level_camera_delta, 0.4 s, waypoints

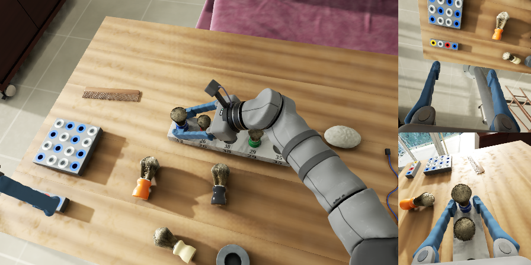R -107 673 389, -82 53 24, 28 0 96, 44. L -371 495 155, 0 100 0, 96 0 -29, 124. Camera 718, -8 88 47, 100 10 0

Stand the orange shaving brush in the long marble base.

R533406480480505495515 L500500500
